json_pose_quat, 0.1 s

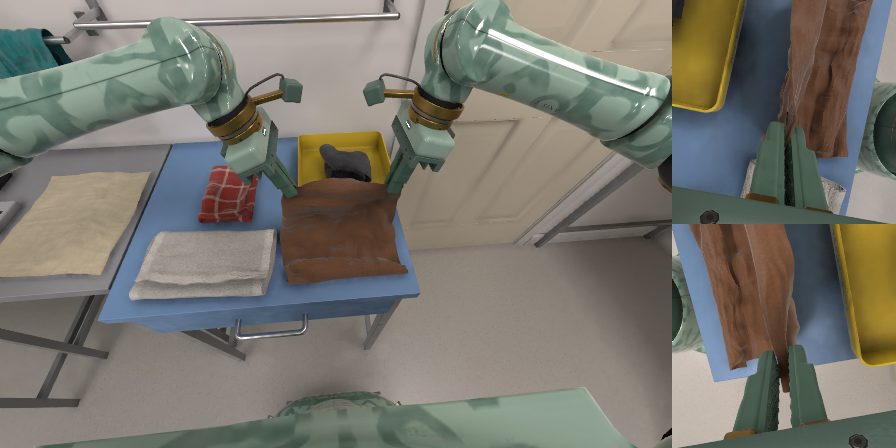R 477 -134 955, -8 25 -97, 100 1 -8, 9. L 481 47 955, -7 -39 -92, -100 0 8, 3. Base. Head -5 55. Camera 172 -6 1282, 57 -5 -82, -9 -100 0
{"right": {"position": [0.477, -0.134, 0.955], "rotation": [0.117, -0.703, -0.699, -0.060], "gripper": 0.009}, "left": {"position": [0.481, 0.047, 0.955], "rotation": [0.165, 0.700, -0.686, 0.113], "gripper": 0.003}, "base": [0.000, 0.000, 0.000], "head": [-0.087, 0.961]}

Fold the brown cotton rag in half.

{"right": {"position": [0.489, -0.134, 0.942], "rotation": [0.116, -0.703, -0.699, -0.061], "gripper": 0.005}, "left": {"position": [0.493, 0.047, 0.943], "rotation": [0.164, 0.700, -0.686, 0.113], "gripper": 0.004}}
